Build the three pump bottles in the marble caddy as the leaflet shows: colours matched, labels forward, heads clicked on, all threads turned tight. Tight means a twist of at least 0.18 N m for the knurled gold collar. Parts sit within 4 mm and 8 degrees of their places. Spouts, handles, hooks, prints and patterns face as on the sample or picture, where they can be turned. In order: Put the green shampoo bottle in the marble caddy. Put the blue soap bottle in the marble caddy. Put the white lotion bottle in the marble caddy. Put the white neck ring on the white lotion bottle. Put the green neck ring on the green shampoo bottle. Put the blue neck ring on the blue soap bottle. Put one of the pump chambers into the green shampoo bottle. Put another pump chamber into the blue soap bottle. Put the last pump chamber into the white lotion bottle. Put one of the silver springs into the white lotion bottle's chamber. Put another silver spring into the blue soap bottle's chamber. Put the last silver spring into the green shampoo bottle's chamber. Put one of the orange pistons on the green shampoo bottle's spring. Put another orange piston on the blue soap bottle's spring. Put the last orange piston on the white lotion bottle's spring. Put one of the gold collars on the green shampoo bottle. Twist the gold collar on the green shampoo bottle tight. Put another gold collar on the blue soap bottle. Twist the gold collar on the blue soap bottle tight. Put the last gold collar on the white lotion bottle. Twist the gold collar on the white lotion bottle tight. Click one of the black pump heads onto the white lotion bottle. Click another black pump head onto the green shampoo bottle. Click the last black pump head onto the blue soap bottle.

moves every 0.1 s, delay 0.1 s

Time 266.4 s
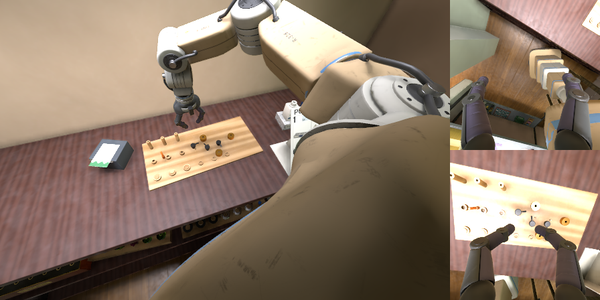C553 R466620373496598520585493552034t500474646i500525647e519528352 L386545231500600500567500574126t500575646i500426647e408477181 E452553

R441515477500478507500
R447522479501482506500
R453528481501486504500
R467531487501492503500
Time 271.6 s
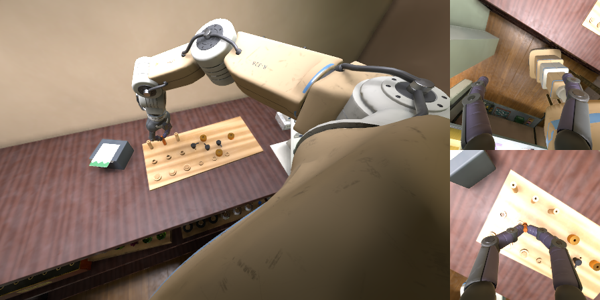C553 R440629368480596518566500575001t500491645i500509646e500539341 L386545231500600500567500574126t500575646i500426647e408477181 E452553

R549471540499517499500
R553477541499518500500
R554482540500519500500
R557485539500519499500
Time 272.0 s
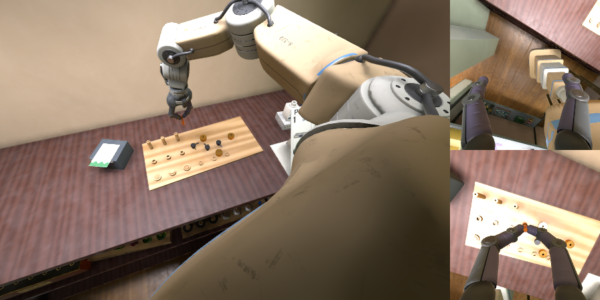C553 R461618386485596521583501556001t500491645i500509646e516530351 L386545231500600500567500574126t500575646i500426647e408477181 E452553

R558488536500519499500
R559490533500519500500
R561491530500519500500
R563491528500519499500
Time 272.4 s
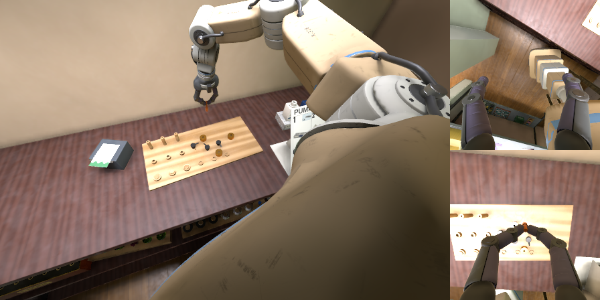C553 R486614401491597524595501531001t500491645i500509646e533527356 L386545231500600500567500574126t500575646i500426647e408477180 E452553

R562491525500518499500
R564491523501519499500
R565491520501519499500
R564490516500518500500
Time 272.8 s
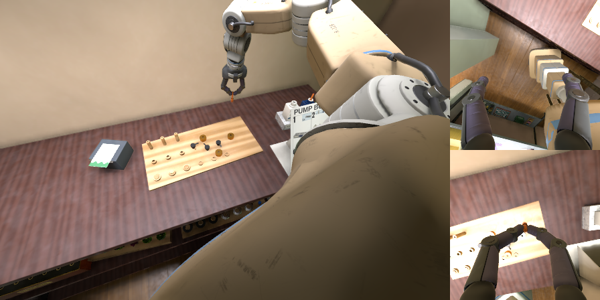C553 R514611413499597526600500503001t500491645i500509646e548527357 L386545231500600500567500574126t500575646i500426647e407477180 E452553

R566491514500519500500
R566491511500519499500
R566491508501518499500
R567491506501518499500
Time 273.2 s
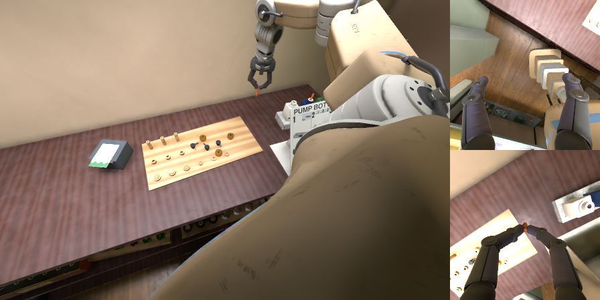C553 R542607419506597525597500475001t500491645i500509646e561527356 L385545231500600500567500574126t500575646i500426647e407477180 E452553

R567493503500518499500
R566496501500515499500
R564501498500512499500
R550509497501508499500
